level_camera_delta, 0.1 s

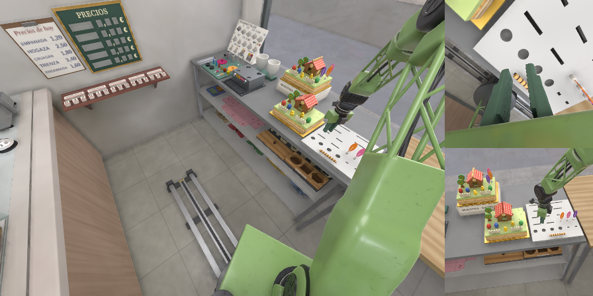R 582 664 638, -1 100 0, 99 1 13, 22. Camera 760, 0 79 62, 100 0 0

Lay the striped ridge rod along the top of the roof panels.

R503513468500481499500
